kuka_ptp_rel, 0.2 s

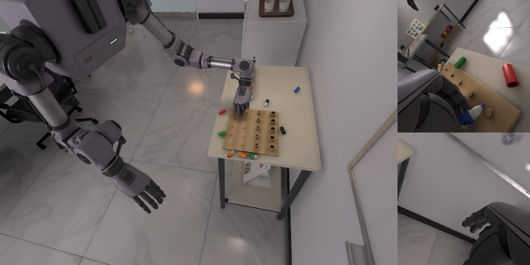R joints -11 4 136 2 -88 3, 380 -280 208, 0 0 -100, 100 0 0, 96, tips 15 -12 123, 26 105 124, 5 106 125, -16 106 122, -40 102 103. L joints 17 22 73 59 -87 -102, 478 343 34, 17 0 -99, 1 100 0, 14, tips 15 -34 124, 22 -64 125, 5 -61 125, -11 -40 62, -27 -38 56. Torso joints 519. Base. Camera 726 -431 849, -36 52 -77, 88 46 -10

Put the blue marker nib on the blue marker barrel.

R: PTP_REL {A1 -0.01, A2 0.13, A3 0.01, A4 0.07, A5 0.00, A6 0.09}
L: PTP_REL {A1 -0.31, A2 0.23, A3 4.52, A4 -4.82, A5 -5.83, A6 -1.44}
L: GRIP(0.0)
L: SET_ring({ring_x 0.0, ring_y 0.0, ring_z -1.4})
L: SET_little({little_x 0.0, little_y 0.0, little_z -1.6})
